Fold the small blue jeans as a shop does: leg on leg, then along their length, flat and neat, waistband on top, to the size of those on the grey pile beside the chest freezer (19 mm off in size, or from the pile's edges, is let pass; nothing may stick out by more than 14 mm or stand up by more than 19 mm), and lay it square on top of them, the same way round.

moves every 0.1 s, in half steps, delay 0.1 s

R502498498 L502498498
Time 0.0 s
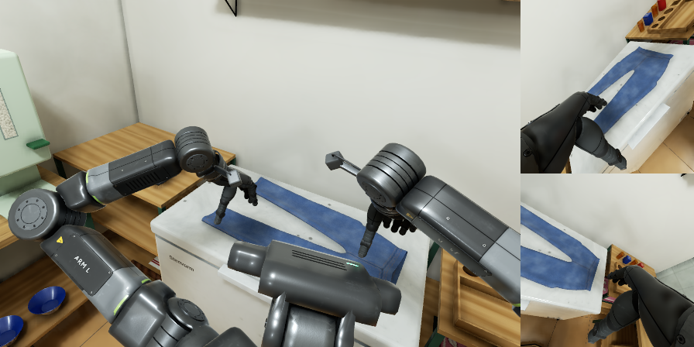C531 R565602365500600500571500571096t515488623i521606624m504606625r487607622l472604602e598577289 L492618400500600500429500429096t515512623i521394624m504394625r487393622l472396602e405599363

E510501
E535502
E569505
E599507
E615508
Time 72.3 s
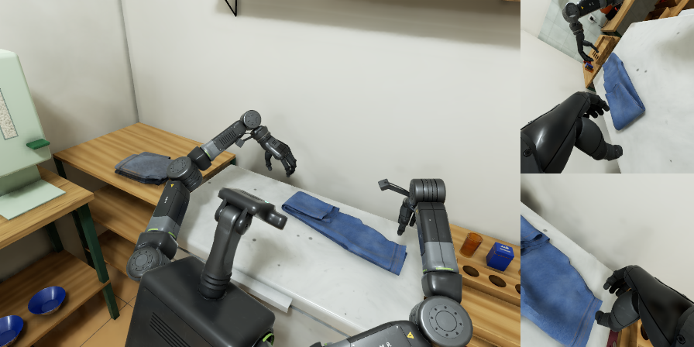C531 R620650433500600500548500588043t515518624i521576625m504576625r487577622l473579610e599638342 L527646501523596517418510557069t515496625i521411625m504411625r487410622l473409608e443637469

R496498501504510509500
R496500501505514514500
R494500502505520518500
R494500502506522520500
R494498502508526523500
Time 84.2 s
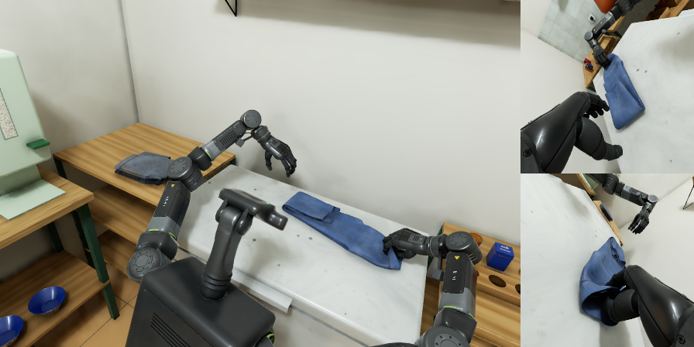C531 R619678429494592538421472554000t516547619i521562625m504560624r487558622l472560609e605657337 L527646501523596517418510557069t515496625i521411625m504411625r487410622l473409608e443638469

Rt504527483i498476490m501489496r500498500
Rl500499500
Rt504528483
Rt503528482i497476490m500489495r500499500l500499500
Rt502529482r500499500l500499500
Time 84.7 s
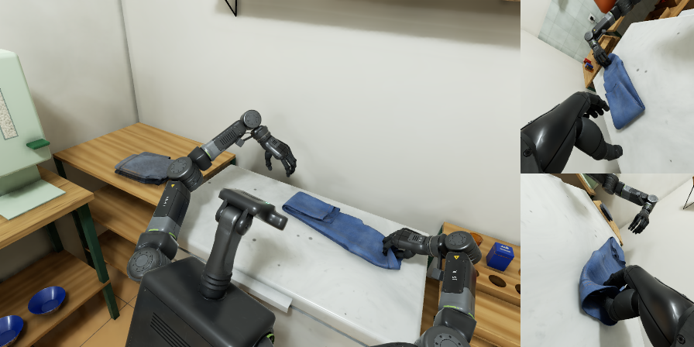C531 R619678429494592538421472554000t519548620i524562625m505559624r487556622l472558609e605657337 L527646501523596517418510557069t515496625i521411625m504411625r487410622l473409608e443638469

R497500499i498474489
Rr500499500
Rl501499500
Rm500490496r500499500
Rt501528482
Rl500499500
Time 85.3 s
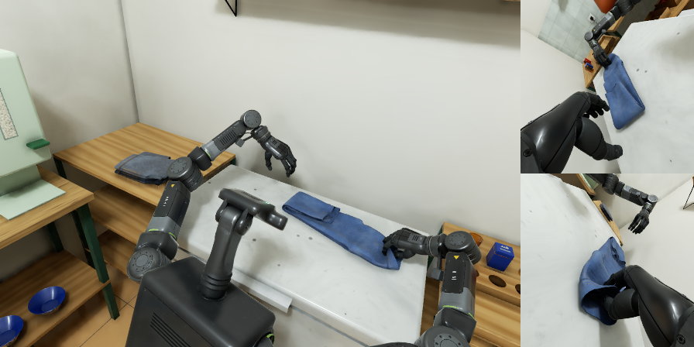C531 R619678429494592538421472554000t520549620i524562626m504556624r487555622l473557609e605657337 L527646501523596517418510557069t515496625i521411625m504411625r487410622l473409608e443638469

Ri496473489r500499500
Rt501529482
R497498499t501529481l500499500
R497494499i498472488m501491496r500499500
R497486499t502530481i498471488l500499500
R497476499499500498500
R496464501498500497500t502530480i499471487r500499500l500499500
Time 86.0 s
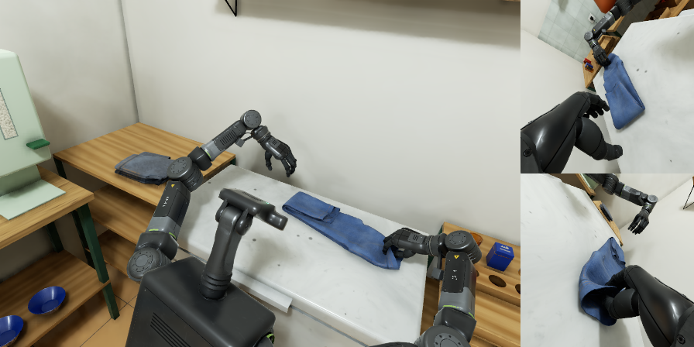C531 R619677429494592538421472554000t519549620i521563626m504555624r487553622l473555609e605657337 L527646501523596517418510557069t515496625i521411625m504411625r487410622l473409608e443638469

R491452501496500493500i498470487m501490495l500499500
R489446502493500490500t502530480r500499500
R489444505493500490500
R486446507493500490500
R487456506494502492500
